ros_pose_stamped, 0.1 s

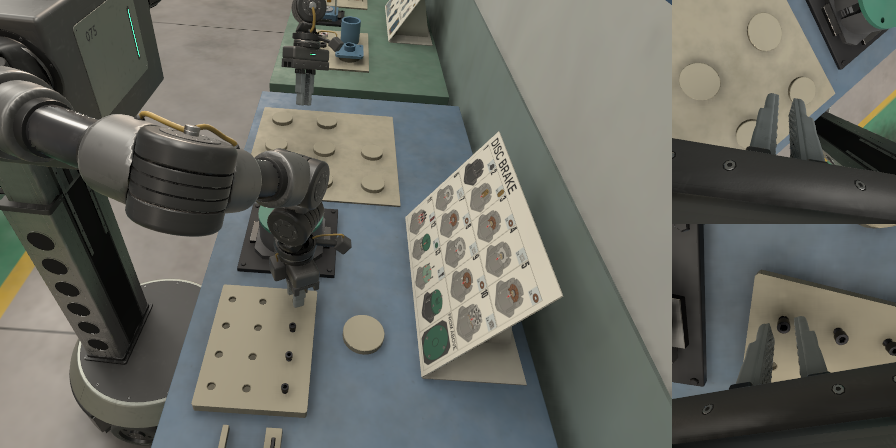R 503 -253 43, 0 0 -100, 49 -87 0, 22. L 451 227 186, 2 -44 -90, -69 -66 30, 12. Base. Camera 583 -790 769, -2 72 -70, 99 9 6
right_pose: {position: {x: 0.5035, y: -0.2531, z: 0.0433}, orientation: {x: 0.968, y: 0.252, z: -0.001, w: 0.001}}
right_gripper: {position: 0.0215}
left_pose: {position: {x: 0.4508, y: 0.2275, z: 0.1865}, orientation: {x: 0.906, y: -0.359, z: 0.092, w: 0.205}}
left_gripper: {position: 0.0123}
base: {forward: 0.0000, left: 0.0000, turn_left: 0.000}

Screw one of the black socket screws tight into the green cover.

right_pose: {position: {x: 0.5036, y: -0.2529, z: 0.0360}, orientation: {x: 0.968, y: 0.251, z: 0.000, w: 0.001}}
left_pose: {position: {x: 0.4506, y: 0.2275, z: 0.1866}, orientation: {x: 0.906, y: -0.359, z: 0.092, w: 0.205}}
